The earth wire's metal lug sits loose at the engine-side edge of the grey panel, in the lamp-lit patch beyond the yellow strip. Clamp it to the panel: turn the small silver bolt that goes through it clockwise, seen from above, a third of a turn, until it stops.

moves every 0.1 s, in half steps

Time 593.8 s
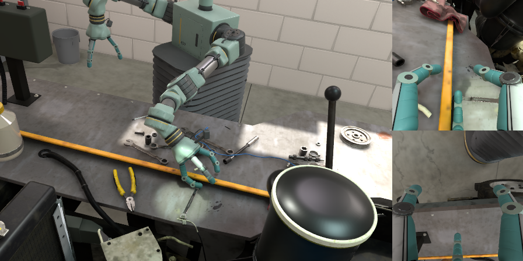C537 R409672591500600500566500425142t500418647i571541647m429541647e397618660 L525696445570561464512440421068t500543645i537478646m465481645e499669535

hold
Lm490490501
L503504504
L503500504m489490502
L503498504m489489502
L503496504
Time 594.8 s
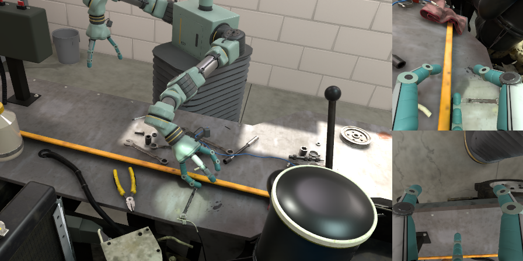C537 R409672591500600500566500425142t500418647i571541647m429541647e397618660 L525693445570562464512440421074t500543645i537478646m459474646e499668535

L487488508502498502500m494495500
L475492511m497498500
L472498514502496500500m499500500
L474502514502496500500m501502500
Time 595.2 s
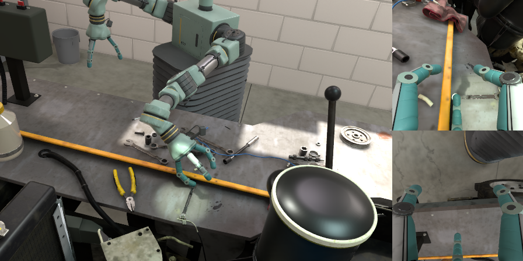C537 R409672591500600500566500425142t500418647i571541647m429541647e397618661 L521693447570562466513441420076t500543645i537478646m456472646e499665534

L483504510m503503500
L491502507502498500500m505504499
Lm505504499
Lm504503499
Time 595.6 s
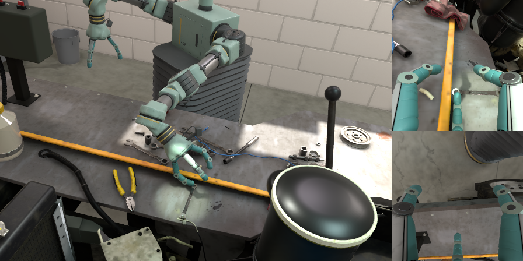C537 R409672591500600500566500425142t500418647i571541647m429541647e397618661 L519694447571562468514442420072t500543645i537478646m461476646e500663533

hold
L503496506
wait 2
L501502506
L501506508
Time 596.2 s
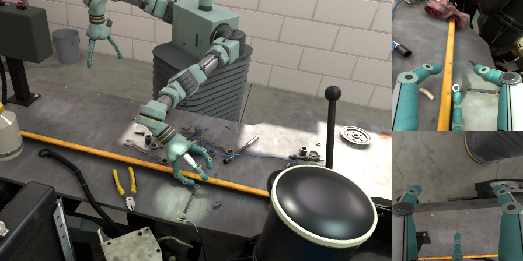C537 R409672591500600500566500425142t500418647i571541647m429541647e397618661 L519694447571562468514442420070t500543645i537478646m463478645e500663533

L501510508500498500500
L503510508
L505506505
L509502505
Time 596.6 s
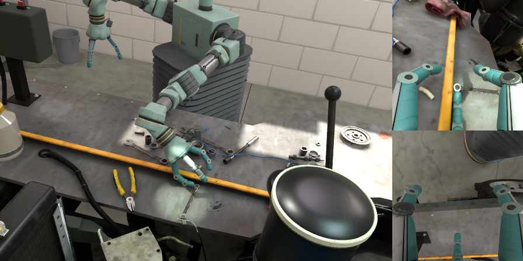C537 R409672591500600500566500425142t500418647i571541647m429541647e397618661 L519696447571562468515442420070t500543645i537478646m463478645e501664533

L514498502498502500500
L518498500
L518498498496504501500m499500501
L520498495496506501500
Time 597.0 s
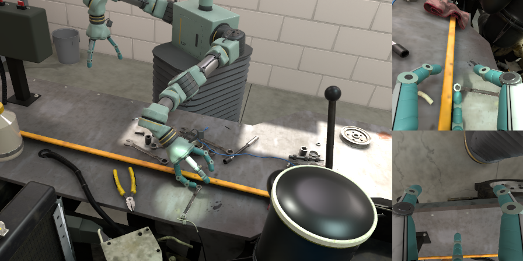C537 R409672591500600500566500425142t500418647i571541647m429541647e397618661 L521696447571562467514441420070t500543645i537478646m463479645e500666533

L520498495
L520498495498504500500
L516498496
L514498498500502498500m499499500
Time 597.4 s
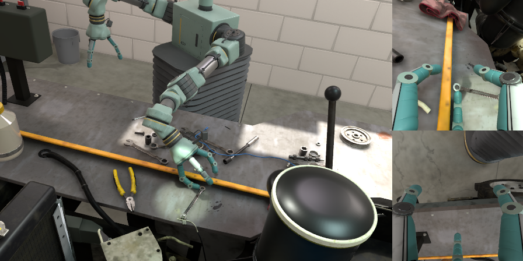C537 R409672591500600500566500425142t500418647i571541647m429541647e397618661 L523696445570562464512440421069t500543645i537478646m463479646e499668534

L512498498
hold
hold
hold
L503498504
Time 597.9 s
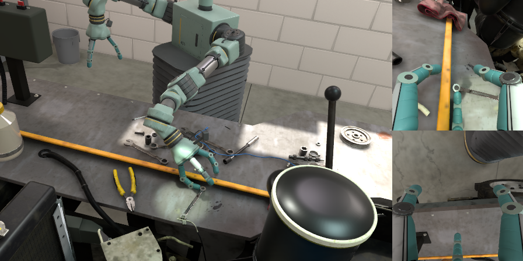C537 R409672591500600500566500425142t500418647i571541647m429541647e397618661 L524696445569562464512441420070t500543645i537478646m463478645e500668534

L499498506500500500500
L495498507
L495496507500502502500
L497490504501502504500
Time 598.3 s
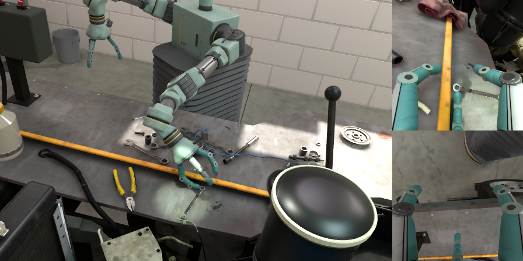C537 R409672591500600500566500425142t500418647i571541647m429541647e397618660 L523696445569563464512441420070t500543645i537478646m463478645e499668535

L501484504501502506500
L508480503501500506500
L518482502501500506500
L524490499501500506500
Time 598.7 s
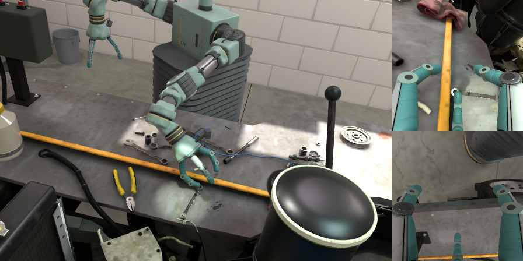C537 R409672591500600500566500425142t500418647i571541647m429541647e397618661 L524694445567565464513442420070t500543645i537478646m462478646e499667535

L526496499501498506500
L520504499
L512508502
L503508504
